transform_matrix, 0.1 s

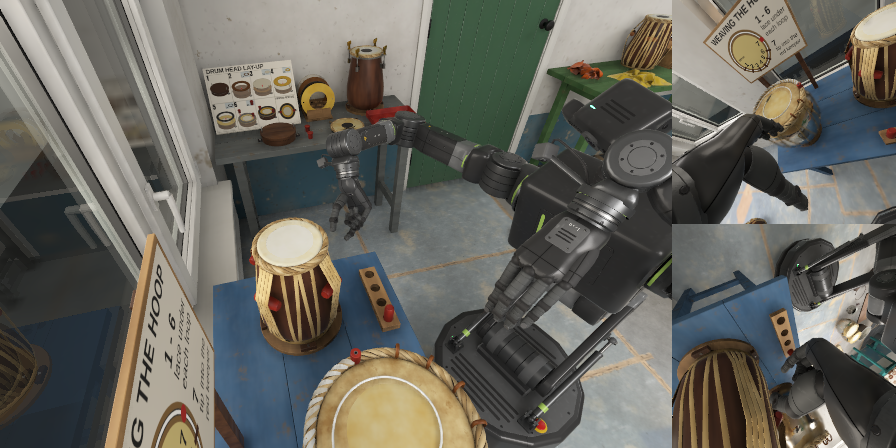R 492 -363 191, 75 47 -46, -63 30 -72, 20, tips 15 22 124, 15 71 125, 6 43 74, -10 40 66, -22 39 59. L 439 57 369, 0 0 -100, -100 0 0, 96, tips 15 12 123, 21 -106 124, 4 -106 125, -13 -107 122, -28 -104 102. Base. Camera 842 185 802, -39 -63 -67, -84 54 -2
right matrix: 0.199 -0.628 0.752 0.492 -0.827 0.304 0.473 -0.363 -0.526 -0.716 -0.459 0.191; gripper: 0.020; thumb: 0.015 0.022 0.124; index: 0.015 0.071 0.125; middle: 0.006 0.043 0.074; ring: -0.010 0.040 0.066; little: -0.022 0.039 0.059
left matrix: 0.001 -1.000 -0.003 0.439 -1.000 -0.001 0.002 0.057 -0.002 0.003 -1.000 0.369; gripper: 0.096; thumb: 0.015 0.012 0.123; index: 0.021 -0.106 0.124; middle: 0.004 -0.106 0.125; ring: -0.013 -0.107 0.122; little: -0.028 -0.104 0.102
base: 0.000 0.000 0.000

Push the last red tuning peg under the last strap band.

right matrix: 0.059 -0.715 0.697 0.476 -0.816 0.368 0.447 -0.325 -0.576 -0.595 -0.561 0.179; ring: -0.010 0.040 0.065; little: -0.021 0.039 0.059
